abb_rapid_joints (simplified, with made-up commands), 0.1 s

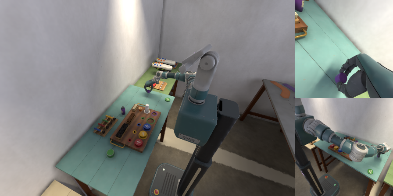R joints 19 72 -32 66 106 -43 -46, 503 -547 860, 1 0 -100, 96 27 1, 21, tips 16 28 124, 23 65 125, 6 64 125, -10 40 60, -21 40 54. Torso joints 752. Base. Camera 84 564 1754, 28 -71 -64, -92 -39 3
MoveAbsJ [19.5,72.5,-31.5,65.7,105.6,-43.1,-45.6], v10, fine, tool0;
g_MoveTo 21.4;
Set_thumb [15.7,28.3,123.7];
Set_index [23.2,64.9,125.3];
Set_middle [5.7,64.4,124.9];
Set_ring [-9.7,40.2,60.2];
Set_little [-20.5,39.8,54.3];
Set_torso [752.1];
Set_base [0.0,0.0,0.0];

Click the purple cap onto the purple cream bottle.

MoveAbsJ [23.4,72.1,-34.5,71.2,103.4,-45.4,-45.0], v300, fine, tool0;
g_MoveTo 6.6;
Set_thumb [17.2,50.8,116.1];
Set_index [21.6,53.1,121.8];
Set_middle [5.5,53.3,120.6];
Set_ring [-9.7,40.2,58.7];
Set_little [-20.6,39.6,52.8];
Set_torso [753.1];
Set_base [-0.2,0.1,0.0];
